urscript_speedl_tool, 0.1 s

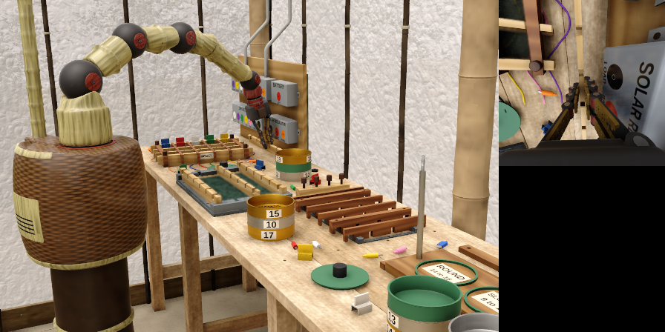R 57 537 2479, 23 97 10, 90 -25 37, 9. Base. Camera 605, -1 25 97, 100 3 0

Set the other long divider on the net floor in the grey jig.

speedl(in_tool([-0.080, -0.021, -0.230, 0.00, 0.00, 0.00]), a=5)
rq_move(254)
set_base([0.000, 0.000, 0.00])
